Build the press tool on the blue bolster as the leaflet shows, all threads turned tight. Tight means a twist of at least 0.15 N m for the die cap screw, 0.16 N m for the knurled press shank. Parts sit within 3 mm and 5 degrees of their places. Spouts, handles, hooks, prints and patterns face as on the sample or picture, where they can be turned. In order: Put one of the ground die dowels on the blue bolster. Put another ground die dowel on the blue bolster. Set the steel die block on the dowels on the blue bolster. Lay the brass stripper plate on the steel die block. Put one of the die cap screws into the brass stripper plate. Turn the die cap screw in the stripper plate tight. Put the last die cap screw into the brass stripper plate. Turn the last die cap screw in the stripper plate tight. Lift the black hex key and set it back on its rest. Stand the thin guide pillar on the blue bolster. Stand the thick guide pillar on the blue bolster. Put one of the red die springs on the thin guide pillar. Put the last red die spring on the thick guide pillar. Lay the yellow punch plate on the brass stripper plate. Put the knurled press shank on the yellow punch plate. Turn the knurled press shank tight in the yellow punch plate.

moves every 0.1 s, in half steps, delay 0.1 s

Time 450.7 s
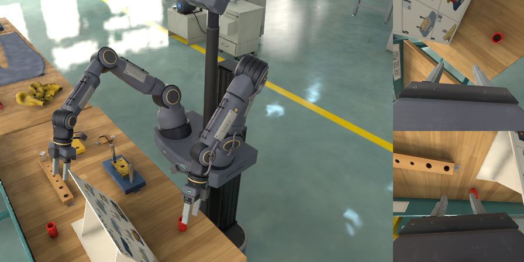C535 R370733494486592463583491445054e406649583 L499728443484591461541542581069e548621507

R495540396485468514500
R507544393487468514500
R514544398488470511500
R517542409488474511500
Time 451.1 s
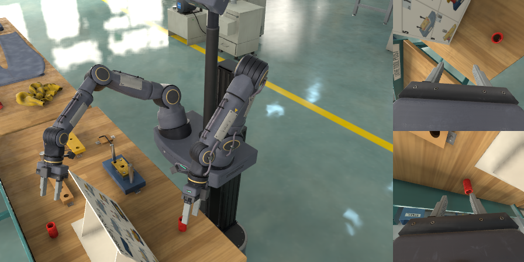C535 R367741474487587452594495467054e401665571 L499728443484591461541542581069e548621507

R517530428490480509500
R514520449493486506500
R511512469495490503500
R508508482497494503500
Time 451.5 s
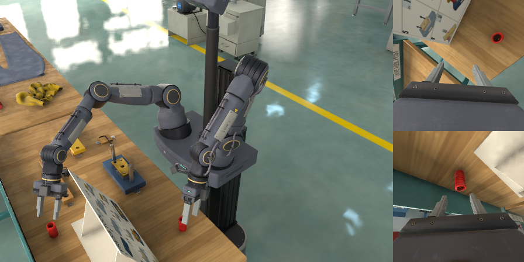C535 R369748458490583445598499481054e401677561 L499728443484591461541542581069e549621507

R504502491
hold
hold
hold
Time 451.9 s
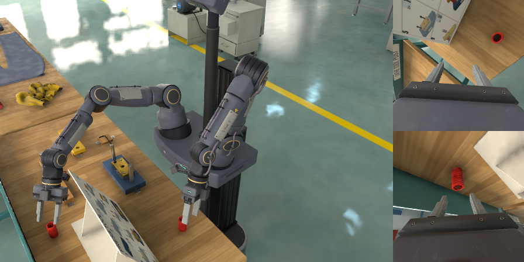C535 R370750455491582444599500484054e402680559 L499728443484591461541542581069e549621507

hold
hold
R500496502
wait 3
R503514503e494516501
R503530503
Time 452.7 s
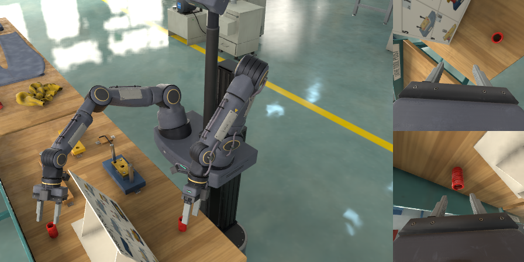C535 R370749455491582443599500484054e402680559 L499728443484591461541542581069e548621507

R502542501
R502540501
R500534502
R500526502
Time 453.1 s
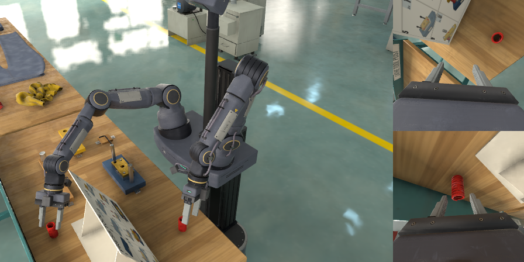C535 R370758455491582444599500484054e401684558 L499728443484591461541542581069e549621507

R500516502
R501512504
hold
hold
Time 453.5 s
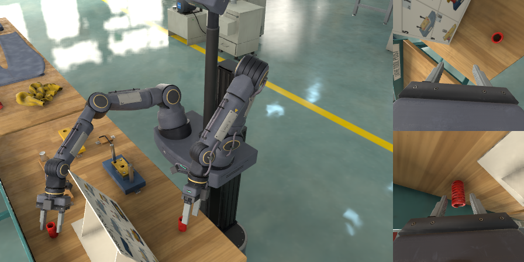C535 R370762455491582444599500484054e401687558 L499728443484591461541542581069e549621507

R502498501500498500460
R502498501500498500460
R500498502500500500460
R500498502500500500460
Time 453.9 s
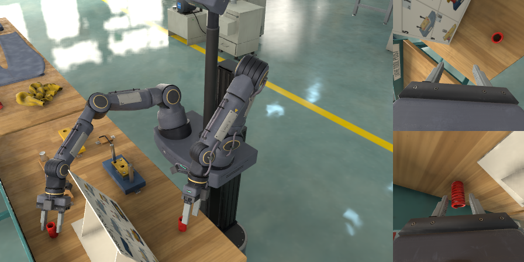C535 R370762455491582444599500485043e401687558 L499728443484591461541542581069e549621507

R500498502498500500464
hold
hold
hold
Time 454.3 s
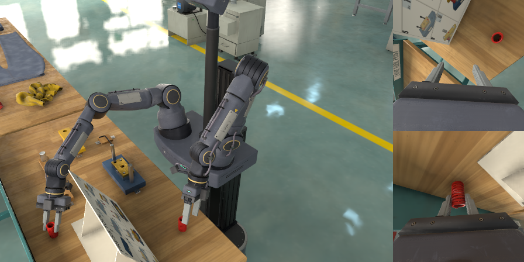C535 R370762455491582443599500485031e401687558 L499728443484591461541542581069e549621507

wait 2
R500472502
R502448508500498500500
R505432536500494500500
R509438570500492500500
R509446595500490500500
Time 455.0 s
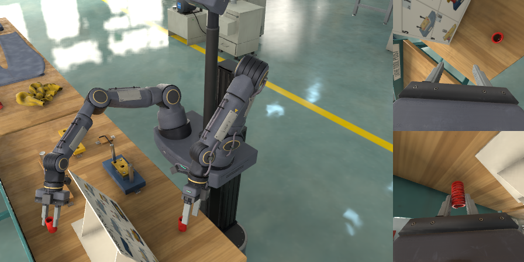C535 R370755456492582443599500486031e400681562 L499728443484591461541542581069e549621507

R510456609500490498500
R511464613500490498500
R511464613500490500500
R515464614500490500500
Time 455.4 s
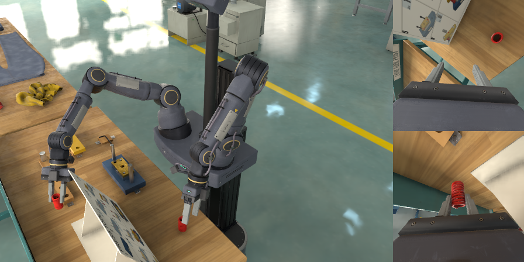C535 R372744479496582442600500493031e395667582 L499728443484591461541542581069e549621507

R521464610500492500500
R527462611500492500500e511462604
R533462609500490498500e519466604
R539462608500490498500e529466600
